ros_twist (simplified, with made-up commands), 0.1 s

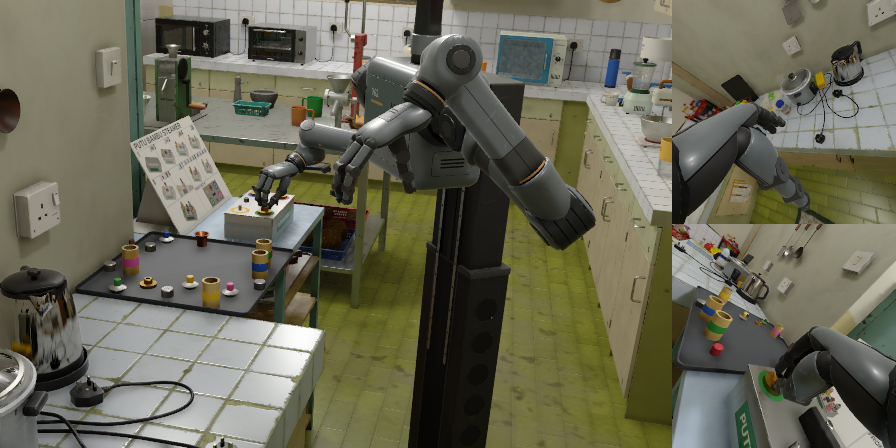R 229 -518 110, 40 15 -90, 85 30 43, 8, tips 16 35 122, 25 59 125, 6 59 125, -14 42 56. L 381 471 458, 0 0 -100, -100 0 0, 96, tips 17 13 122, 29 -106 123, 6 -107 125, -18 -107 121. Base. Camera 878 1476 791, -38 -87 -33, -92 38 5

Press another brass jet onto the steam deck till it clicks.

right_twist: {linear: {x: -0.001, y: 0.002, z: 0.003}, angular: {x: 0.00, y: 0.00, z: 0.00}}
right_gripper: {position: 0.011}
right_thumb: {thumb_x: -0.002, thumb_y: -0.011, thumb_z: 0.001}
right_index: {index_x: 0.000, index_y: 0.013, index_z: 0.000}
right_middle: {middle_x: 0.000, middle_y: 0.000, middle_z: 0.000}
right_ring: {ring_x: 0.000, ring_y: 0.000, ring_z: 0.000}
left_twist: {linear: {x: 0.000, y: 0.000, z: 0.000}, angular: {x: 0.00, y: 0.00, z: 0.00}}
left_gripper: {position: 0.096}
left_thumb: {thumb_x: 0.000, thumb_y: 0.000, thumb_z: 0.000}
left_index: {index_x: 0.000, index_y: 0.000, index_z: 0.000}
left_middle: {middle_x: 0.000, middle_y: 0.000, middle_z: 0.000}
left_ring: {ring_x: 0.000, ring_y: 0.000, ring_z: 0.000}
cmd_vel: {linear: {x: 0.000, y: 0.000}, angular: {z: 0.00}}
